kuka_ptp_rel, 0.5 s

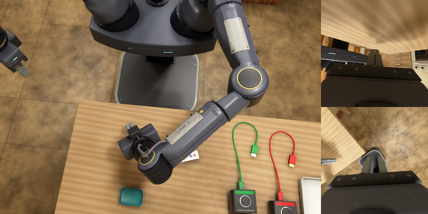R joints -22 7 -31 99 -17 72 27, 401 -320 1033, 0 0 -100, -51 -86 0, 20. L joints 12 84 61 58 143 -92 -102, 479 -33 846, -60 -43 -67, 59 -81 0, 2. Torso joints 479. Camera 709 87 1672, -35 -4 -94, -10 99 0

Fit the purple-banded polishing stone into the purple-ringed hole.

R: PTP_REL {A1 0.00, A2 0.04, A3 0.01, A4 -0.05, A5 0.02, A6 0.03, A7 0.00}
L: PTP_REL {A1 0.14, A2 -16.50, A3 -4.96, A4 15.68, A5 -17.38, A6 7.97, A7 2.97}
L: GRIP(0.2)
